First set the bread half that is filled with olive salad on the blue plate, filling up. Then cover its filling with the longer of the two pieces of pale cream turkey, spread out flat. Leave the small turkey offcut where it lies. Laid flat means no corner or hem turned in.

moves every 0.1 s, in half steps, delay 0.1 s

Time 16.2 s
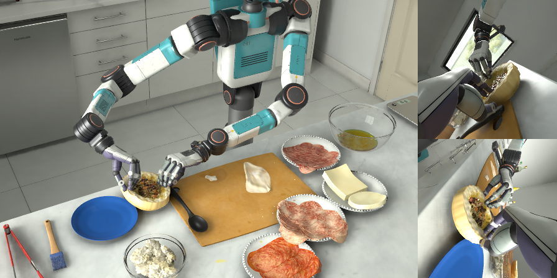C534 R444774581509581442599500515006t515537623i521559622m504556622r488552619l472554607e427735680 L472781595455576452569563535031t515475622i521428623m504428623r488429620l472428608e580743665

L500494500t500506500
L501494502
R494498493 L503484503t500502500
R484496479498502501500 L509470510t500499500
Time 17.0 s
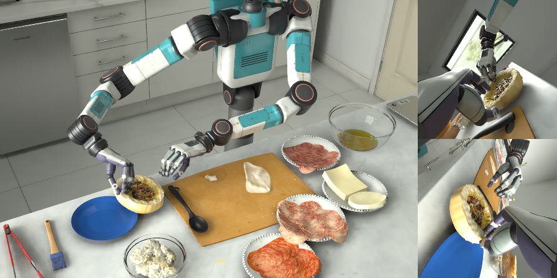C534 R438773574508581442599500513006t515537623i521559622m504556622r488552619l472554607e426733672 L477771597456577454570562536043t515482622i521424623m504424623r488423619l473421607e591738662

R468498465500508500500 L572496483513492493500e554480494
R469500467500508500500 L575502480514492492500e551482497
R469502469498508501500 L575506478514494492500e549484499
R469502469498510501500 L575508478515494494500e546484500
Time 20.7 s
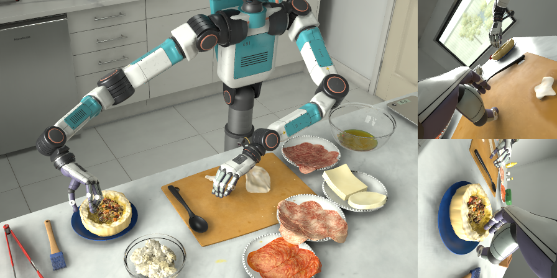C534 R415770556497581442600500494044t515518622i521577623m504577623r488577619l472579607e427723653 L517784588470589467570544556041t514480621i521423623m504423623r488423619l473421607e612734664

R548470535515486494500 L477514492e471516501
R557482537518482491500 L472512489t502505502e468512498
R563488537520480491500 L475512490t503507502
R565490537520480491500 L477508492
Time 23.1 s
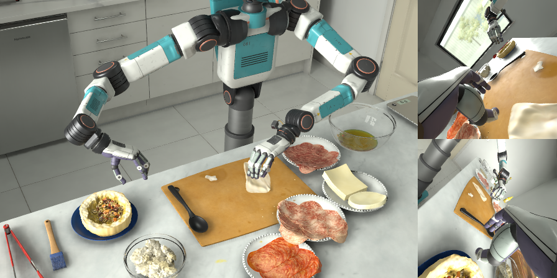C534 R449761577523594477596482524050t514515622i521580623m504580623r488581619l472582606e425720657 L550770596474590464575542551044t515483622i521423623m504423623r488423619l473421607e643718675

L595506525498504492500
L593506525497504495500
L593508525497504495500
L589508524498504492500
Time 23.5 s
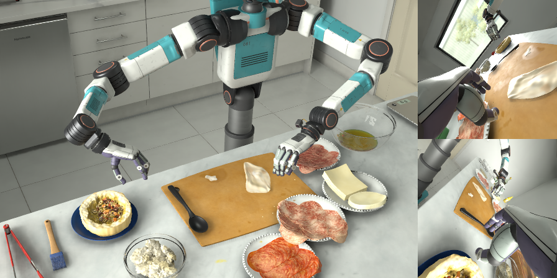C534 R449761577523594477596482524050t514515622i521580623m504580623r488581619l472582606e425720657 L572772601478590462578540548044t515483622i521423623m504423623r488423619l473421607e654703681

L582510522498502492500
L558522516499502496500
L532534510499502498500
L513540503
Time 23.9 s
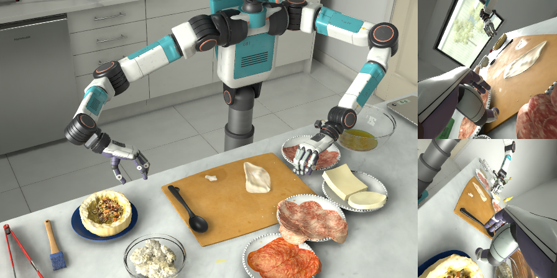C534 R449761577523594477596482524050t514515622i521580623m504580623r488581619l472582606e424720657 L585777604480590461580538546044t515483622i521423623m504423623r488423619l473421607e656694683

L504544501
L501542502
L496536501
L485520498
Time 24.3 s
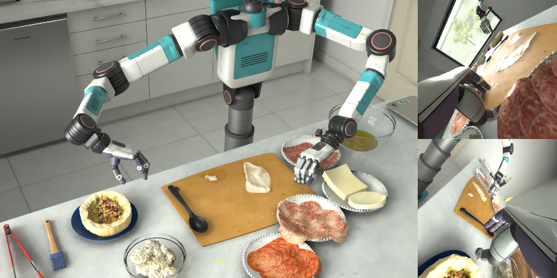C534 R449761577523594477596482524050t514515622i521580623m504580623r488581619l472582606e424720657 L585785604480590461580538546043t514481622i521423623m504423623r488423619l473421607e655701682

L474510494
L464508489
L462508489t504501501
L458512490t506497501
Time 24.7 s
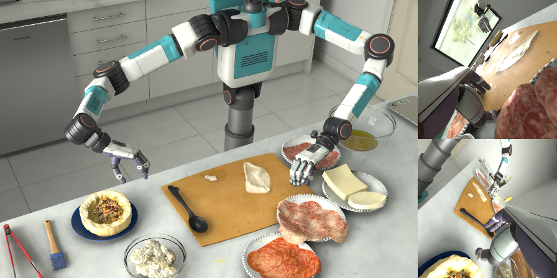C534 R449761577523594477596483524050t514515622i521580623m504580623r488581619l472582606e424720657 L580785603482590461581536546047t509486622i521423623m504423623r488423619l473421607e653705681

L460512490t508496501
L470512495t511494500
Lt512493500
Lt514492500
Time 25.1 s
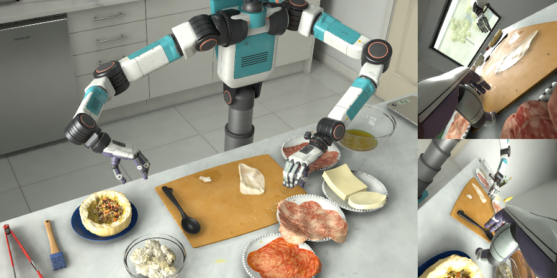C534 R449761577523594477596483524050t514515622i521580623m504580623r488581619l472582606e424720657 L576785601482590461581536546048t508486622i521423623m504423623r488423619l473421607e652708681

Lt515491500
R502500499i500501500r500501500l500501500 L488508501t516490499
R519500508502498499500t501496500i500504500m500504500r500504500l500504499 L490490503t517489499
R540502520504494499500t501492500i500508500m500508500r500508500l500507498 L493466504t517489499
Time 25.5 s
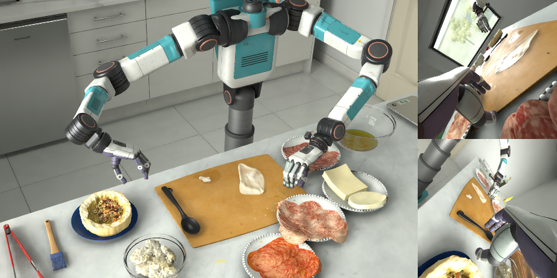C534 R451761578523595477595482524052t515514622i521581623m504581623r488582619l472583606e424721658 L576784601482590461581536546045t516484622i521423623m504423623r488423619l473421607e652707681

R564502533507492496500t500492500i500508500m500508500r500508500l500507498 L503440505499498504500
R583500542511492495500e500512516 L514422507497496505500t500498500i500499500m500499500r500499500l500499500
R593500546511490495500e499508513 L531420517495488505500t492509501i500495500m500495500r500495500l500496499
R595500546511488495500t500499500e502510508 L546424525493480506500t490514501i500492500m500492500r500492500l500493498
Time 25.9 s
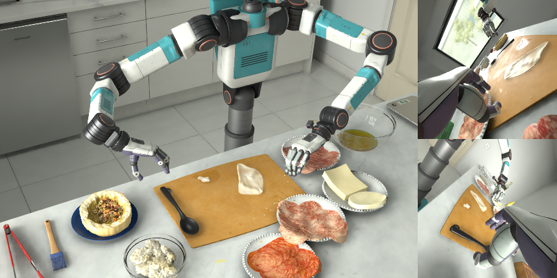C534 R468762586527595486593478529068t515506622i521589623m503589623r488589619l472590604e425724661 L579769603481589459578539549041t523478622i521422623m504422623r488421619l473420607e658703688

R597500547511490495500e503510503 L559430534491474506500
R595498546511490495500e504506499 L563430535489472507500
R593500546511490495500e506504490 L565432537489470507500
R594500544511490493500e507502486 L565432535490470509500t499501500
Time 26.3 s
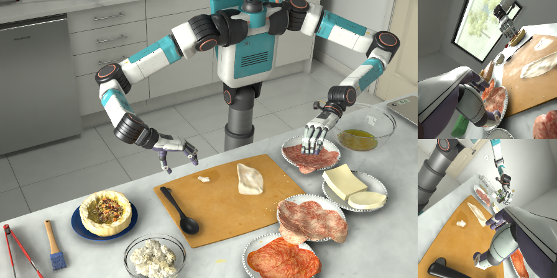C534 R489762597531595496590473534068t515506622i521589623m503589623r488590619l472590604e425725661 L593753610486585449564547561059t516489622i521415623m504415623r488415619l473414605e666713712

R595502546511490493500e508502481 L565434535488470509500
R595502546511490495500e509498473 L563434535487470507500
R595500546511488495500 L561436536489470507500
R596500543511488493500 L558440532491472506500
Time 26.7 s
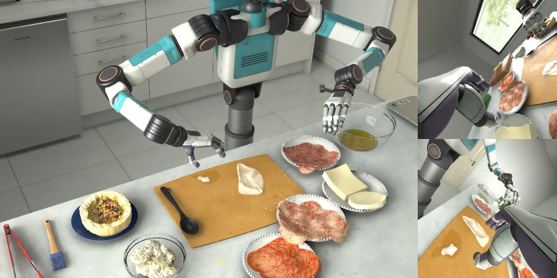C534 R511762607534594507585466539068t515506622i521589623m503589623r488590619l472590604e427725655 L607738618494579440545556569059t515490622i521415623m504415623r488415619l473414605e669715730

R596502543511490493500 L545452523493478506500
R594504544511492495500 L531466517493486504500
R589510541509492496500 L515482509496492501500e502490516
R585518540507492496500
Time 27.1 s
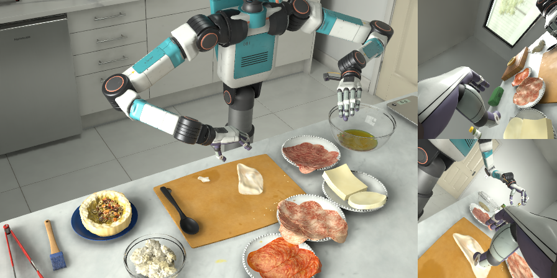C534 R532764617536592517581460543068t515506622i521589623m503589623r488590619l472590604e435731646 L615731622499577436535560572059t515490622i521415623m504415623r488415619l473414605e669713738

R575528534505496497500 L500500500500500500500
R566534530
R552534526499500498500
R538530517
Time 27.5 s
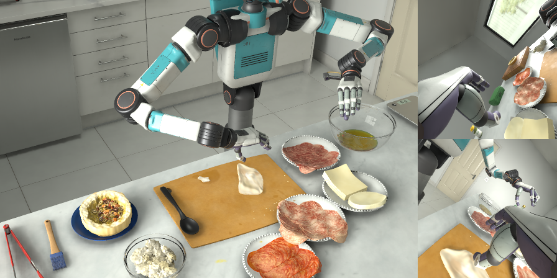C534 R547771624537591520580458543068t515506622i521589623m503589623r488590619l472590604e444741644 L615731622499577436535560572059t515490622i521415623m504415623r488415619l473414605e669713738

R519518509
hold
R500498500500500500500
hold
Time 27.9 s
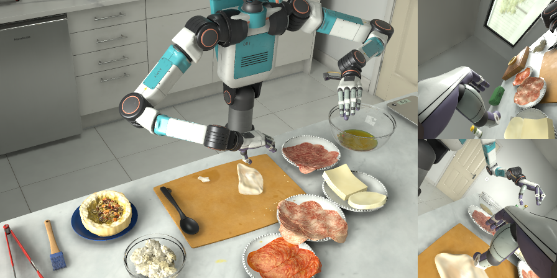C534 R549773625537591520580458543068t515506622i521589623m503589623r488590619l472590604e446743645 L615731622499577436535560572059t515490622i521415623m504415623r488415619l473414605e669713738

R498502501
R498518499
R496534499
R496538501
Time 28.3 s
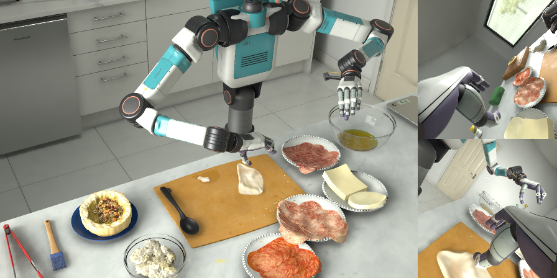C534 R549777625537591520579458543068t515506622i521589623m503589623r488590619l472590604e446744646 L615731621499577436535560572059t515490622i521415623m504415623r488415619l473414605e669713738

R498532501
R500526500
R500522500
R500512500
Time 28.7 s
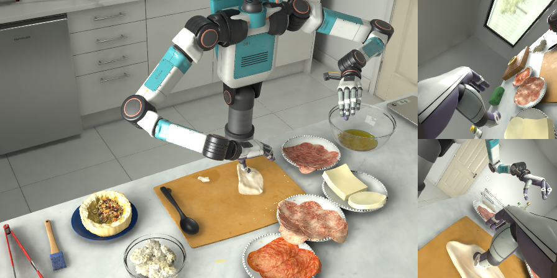C534 R548783625537591520579458543067t515507622i521589623m503589623r488590619l472590604e447747647 L615731621499577436535560572059t515490622i521415623m504415623r488415619l473414605e669713738

hold
R501506502
Rt500497500
hold
R501504502t500496501
R501502504
R494502516t500495501
